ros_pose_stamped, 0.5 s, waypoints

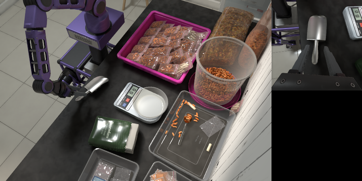R 165 -391 64, 19 55 -82, 97 -23 7, 45. Camera 801 -807 1114, -31 44 -84, 86 50 -6
pose: {position: {x: 0.1654, y: -0.3910, z: 0.0642}, orientation: {x: -0.742, y: -0.598, z: -0.256, w: 0.162}}
gripper: {position: 0.0449}

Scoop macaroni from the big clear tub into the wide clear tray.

pose: {position: {x: 0.1698, y: -0.3995, z: 0.0626}, orientation: {x: -0.735, y: -0.606, z: -0.252, w: 0.170}}
